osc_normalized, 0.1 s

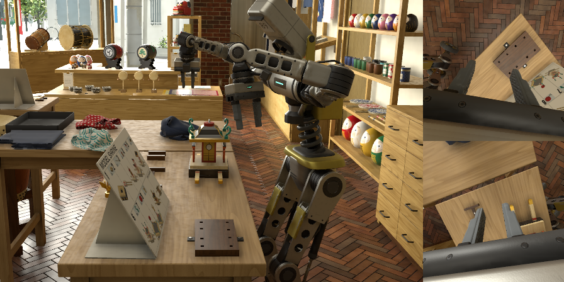R 378 -417 327, -9 -24 -97, -94 34 0, 30. L 379 416 327, -9 24 -97, 94 35 0, 60. Base. Camera 864 1788 640, -25 -94 -24, -97 26 2

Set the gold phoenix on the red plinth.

[0.000, 0.000, 0.000, 0.000, 0.000, 0.000, 0.45, 0.000, 0.000, 0.000, 0.000, 0.000, 0.000, -0.09, -0.078, -0.004, 0.075]
